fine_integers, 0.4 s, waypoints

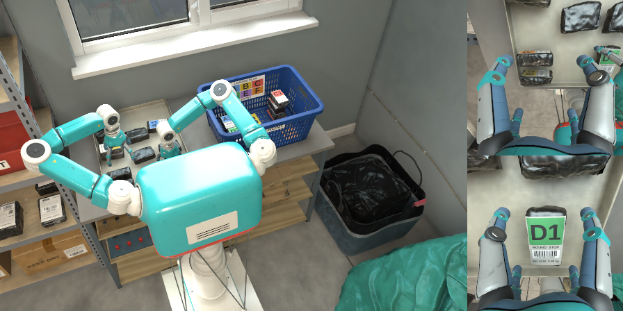R 368 30 49, 1 -1 -100, -71 -70 0, 126, tips 0 -73 123, 73 0 123, 0 73 123, -73 0 123. L 377 238 202, 1 1 -100, 69 -72 0, 121, tips 0 67 123, 68 0 124, 0 -67 123, -68 0 123. Base. Camera -848 212 1447, 62 -25 -75, -37 -93 0
36762,2989,4865,28939,-12152,118,12610,0,-7255,12295,7300,0,12321,0,7285,12261,-7298,0,12317,37707,23760,20240,-29133,-11657,-159,12121,0,6732,12301,6766,0,12355,0,-6730,12312,-6771,0,12264,0,0,0

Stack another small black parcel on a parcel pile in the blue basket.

36727,2950,2955,28951,-12160,134,12610,0,-7196,12300,7241,0,12327,0,7228,12267,-7239,0,12324,37700,23760,20246,-29133,-11659,-161,12166,0,6792,12295,6816,0,12356,0,-6788,12307,-6781,0,12256,0,2,0
